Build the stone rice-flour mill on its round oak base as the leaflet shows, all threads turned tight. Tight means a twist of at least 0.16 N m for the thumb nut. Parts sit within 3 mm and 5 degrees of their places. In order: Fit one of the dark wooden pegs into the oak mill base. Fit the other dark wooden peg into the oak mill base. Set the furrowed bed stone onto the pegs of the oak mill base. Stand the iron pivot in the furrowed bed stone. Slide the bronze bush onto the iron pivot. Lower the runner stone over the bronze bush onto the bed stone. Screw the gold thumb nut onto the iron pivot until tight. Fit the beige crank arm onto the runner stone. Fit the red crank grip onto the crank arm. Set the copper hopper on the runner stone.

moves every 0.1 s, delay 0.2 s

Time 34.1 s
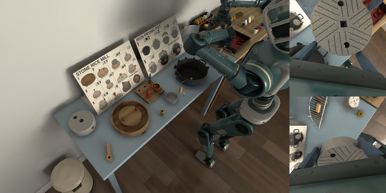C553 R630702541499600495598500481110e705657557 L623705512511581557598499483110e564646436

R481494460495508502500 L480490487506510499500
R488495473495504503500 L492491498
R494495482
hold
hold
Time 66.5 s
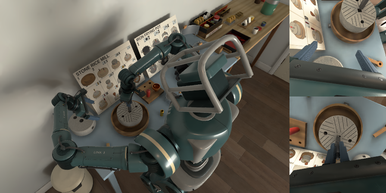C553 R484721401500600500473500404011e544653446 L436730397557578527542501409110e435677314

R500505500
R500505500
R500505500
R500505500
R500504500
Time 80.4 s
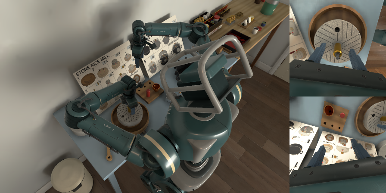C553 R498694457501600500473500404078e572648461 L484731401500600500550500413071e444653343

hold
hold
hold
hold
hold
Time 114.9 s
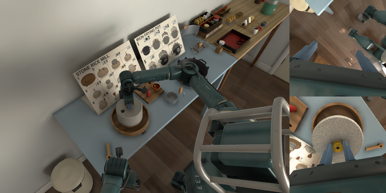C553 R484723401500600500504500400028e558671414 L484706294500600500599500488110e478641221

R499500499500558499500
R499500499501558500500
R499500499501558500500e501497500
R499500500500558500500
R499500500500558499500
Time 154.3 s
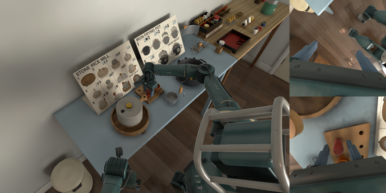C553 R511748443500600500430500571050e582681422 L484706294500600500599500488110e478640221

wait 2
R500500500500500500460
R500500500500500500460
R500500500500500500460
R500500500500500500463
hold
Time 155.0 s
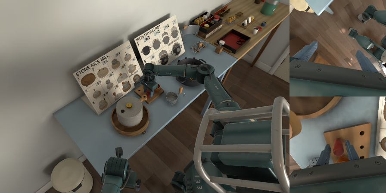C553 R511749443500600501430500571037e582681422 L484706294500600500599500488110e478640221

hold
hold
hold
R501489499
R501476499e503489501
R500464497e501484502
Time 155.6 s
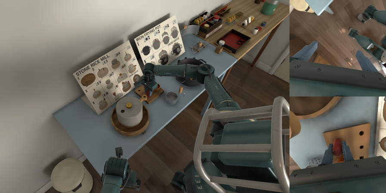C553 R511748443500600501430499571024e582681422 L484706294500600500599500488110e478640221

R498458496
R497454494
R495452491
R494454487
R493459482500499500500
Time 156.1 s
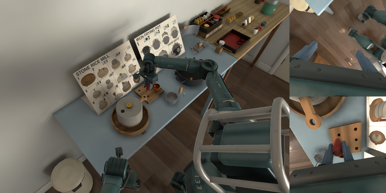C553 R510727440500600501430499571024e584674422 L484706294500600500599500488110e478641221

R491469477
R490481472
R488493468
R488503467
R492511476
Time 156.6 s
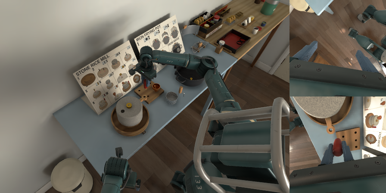C553 R506710428500600501429499570024e581668422 L484706294500600500599500488110e478641221

R495514486
R498510494
hold
hold
hold
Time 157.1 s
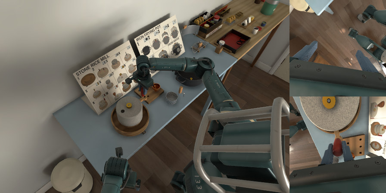C553 R503715419500600501429499570024e577669421 L484706294500600500599500488110e478641221

R501500501
R502501503
R503501504
R504502504
R504502504
R503503503
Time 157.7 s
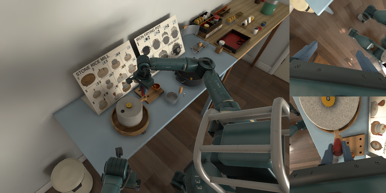C553 R504715420500600501429499570024e578670421 L484706294500600500599500488110e478641221

R502504502
R501505501
R500505500
R500506500
R500506500
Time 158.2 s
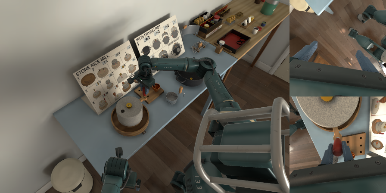C553 R505717421500600501429499570024e580670422 L484706294500600500599500488110e478641221

R500506500
R500506500
R500505500
R500505500
R500504500
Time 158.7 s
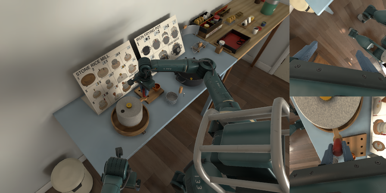C553 R505720421500600501429500570024e580671422 L484706294500600500599500488110e478641221

hold
hold
R500500500
hold
R500500500500500500540
R500500500500500500540
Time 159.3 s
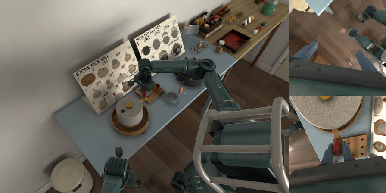C553 R505722421500600501429499570024e580672422 L484706294500600500599500488110e478641221

R500500500500500500540
R500500500500500500536
hold
hold
hold
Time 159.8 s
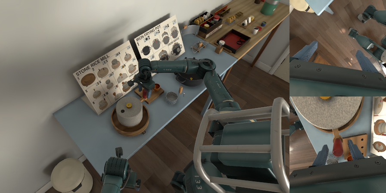C553 R505722421500600501429499570060e580672422 L484706294500600500599500488110e478641221

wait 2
R500499500
R500494500
R500483500
R500475500e497487499
R500473501500499500500
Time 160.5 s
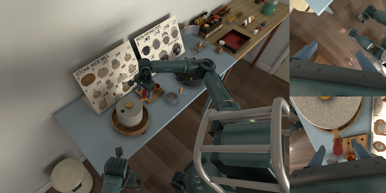C553 R505721421500600501429499570074e580672422 L484706294500600500599500488110e478641221

R502479505
R506491511500498500500
R511505519500496500500
R516517527500494500500
R519526532500493500500
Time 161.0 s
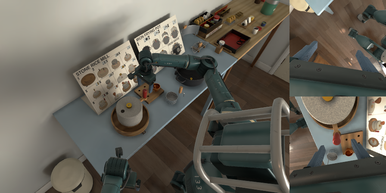C553 R506710423500600501428499569074e581667422 L484706294500600500599500488110e478641221

R520530534500493500500
R520531534500493500500
R521531535500493500500
R520532534500493500500
R518532530500493500500
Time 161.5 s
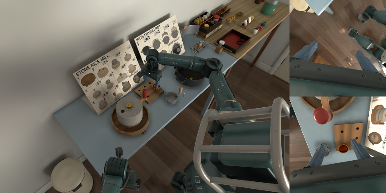C553 R516723440500600500420500559074e589672423 L484706294500600500599500488110e478641221

R515531524500494500500
R510527516
R505520508501498500500
R501510503
hold
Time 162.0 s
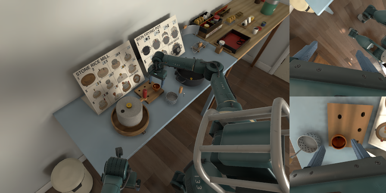C553 R524740455500600500414500550074e592677423 L484706294500600500599500488110e478641221

hold
R500507499500501500500
R500515499
R500518499
R500515499
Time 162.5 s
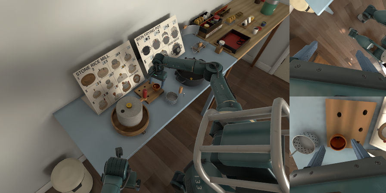C553 R524744456500600500413500550074e592679423 L484706294500600500599500488110e478641221

R500508499
R500503500
hold
hold
R500499500499500500472
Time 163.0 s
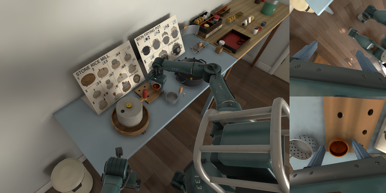C553 R524750456500600500413500550074e591681423 L484706294500600500599500488110e478641221

hold
R500500500
hold
hold
hold
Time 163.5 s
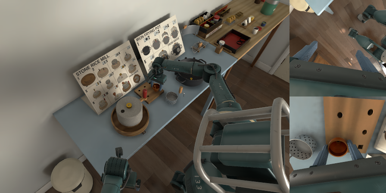C553 R524750456500600499413500550051e591681423 L484706294500600500599500488110e478641221

hold
R500500500500500499494
hold
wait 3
R500488500e502492500
R499474499
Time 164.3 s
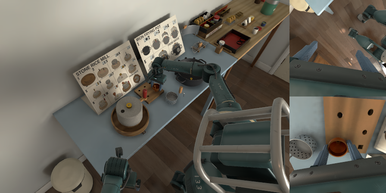C553 R524750456501600500413501550051e590681423 L484706294500600500599500488110e478641221

R497461496
R494454493
R491450490
R490451488500500500500
R489451487
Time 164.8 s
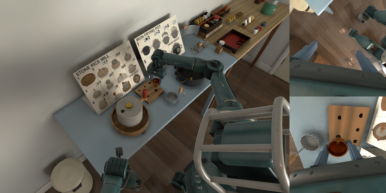C553 R523732453500600500413501550051e592675423 L484706294500600500599500488110e478640221

R488452486
R487453483
R485456481
R480464475
R475474469e480485495
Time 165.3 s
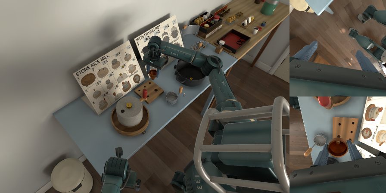C553 R517705445500600500413500550051e587668423 L484706294500600500599500488110e478640221

R471488464e477491495
R469499461e477496494
R469508460
R469509460
R469510459
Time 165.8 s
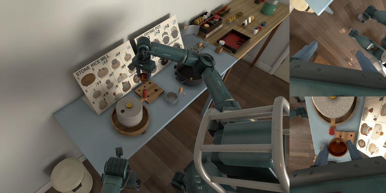C553 R502697426501600500413501550051e575662420 L484706294500600500599500488110e478640221

R469511459
R469511460
R469511460
R470513461
R472515465
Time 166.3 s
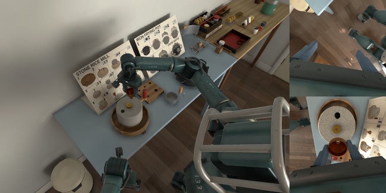C553 R485703404501600500413501550051e560663414 L484706294500600500599500488110e478640221

R479517474
R488518484500499501500
R495512493
hold
hold
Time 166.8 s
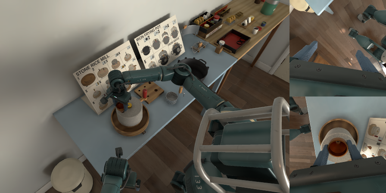C553 R474711390500600500413500549051e547666407 L484706294500600500599500488110e478640221

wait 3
R501500502
R502501505
R502502506
R501502505500500499500
R501501505
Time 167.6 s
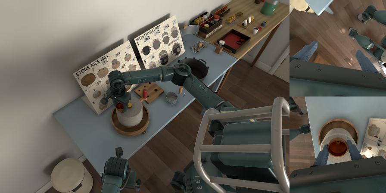C553 R475712391500600500413500549051e547667407 L484706294500600500599500488110e478640221

R501502503
R501504502
R501505501
R500505501
R500505500
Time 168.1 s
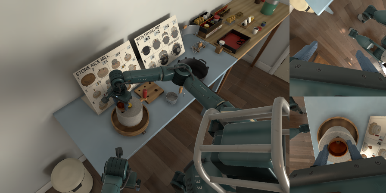C553 R475713393501600500413501549051e548667407 L484706294500600500599500488110e478640221

R500505500
R500506500
R500506500
R500506500
R500505500
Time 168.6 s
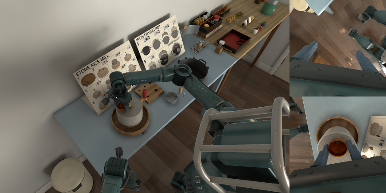C553 R475716393501600500413501549051e548669408 L484706294500600500599500488110e478640221

R500505500
hold
hold
R500500500
hold
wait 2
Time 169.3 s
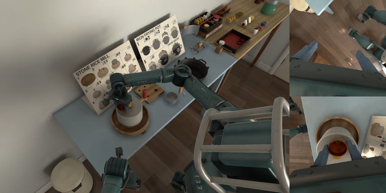C553 R475718393501600500413501549051e548670408 L484706294500600500599500488110e478640221

hold
R500501500500500500517
hold
R500501500
R500501500
hold
R500500500
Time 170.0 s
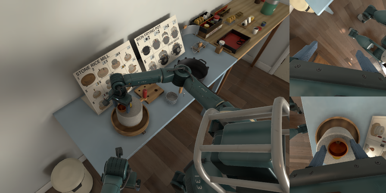C553 R475718393501600500413501549068e548670408 L484706294500600500599500488110e478640221

R500493500
R500482500
R503475500
R510476499
R522479499
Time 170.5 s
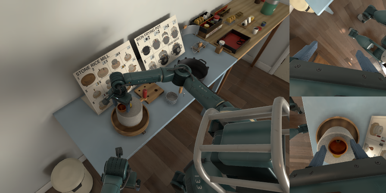C553 R475715393501600500413501549068e548668408 L484706294500600500599500488110e478640221

R536482498
R546484498
R551487497
R553489496
R553490496
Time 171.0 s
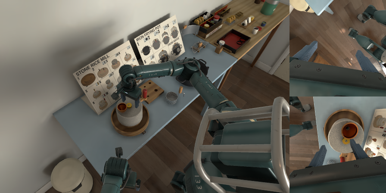C553 R490704392500600500413500549068e560664414 L484706294500600500599500488110e478640221

R553489497
R553489496
R553489496
R553490496
R550490497
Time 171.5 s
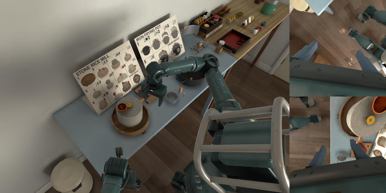C553 R519698390500600500413500549068e584664422 L484706294500600500599500488110e478640221

R543491497
R530494498
R513498499
hold
R500500500
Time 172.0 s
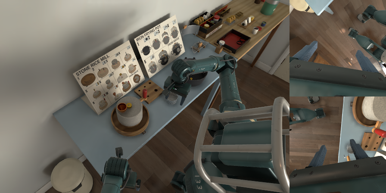C553 R543694389500600500413500549068e604666422 L484706294500600500599500488110e478640221

hold
hold
hold
R499500500
hold
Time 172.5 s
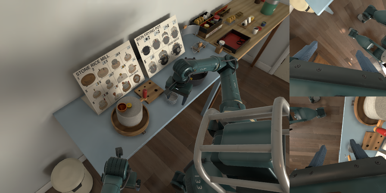C553 R543694389501600500413501549068e605666422 L484706294500600500599500488110e478640221

hold
hold
hold
hold
hold
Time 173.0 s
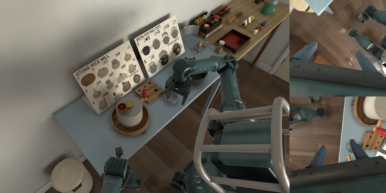C553 R543694389501600500413501549068e604666422 L484706294500600500599500488110e478640221

done
